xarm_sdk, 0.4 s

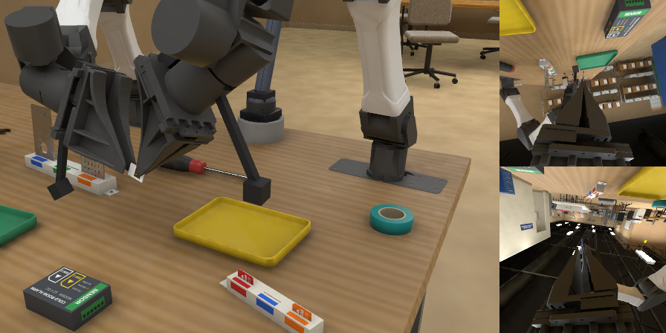R 504 117 130, 9 98 -19, -95 3 -31, 13. L 504 153 135, 16 -78 -61, 95 -4 31, 0. Camera 886 540 350, -78 -50 -37, -54 84 0
right.set_servo_cartesian([504.3, 116.8, 129.5, -121.2, 68.6, -34.6])
right.set_gripper_position(152)
left.set_servo_cartesian([504.2, 153.1, 134.5, 153.1, 46.9, 67.0])
left.set_gripper_position(0)

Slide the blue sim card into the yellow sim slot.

right.set_servo_cartesian([504.9, 119.4, 128.1, -121.7, 68.7, -35.1])
right.set_gripper_position(155)
left.set_servo_cartesian([504.2, 153.3, 134.4, 153.1, 46.9, 67.0])
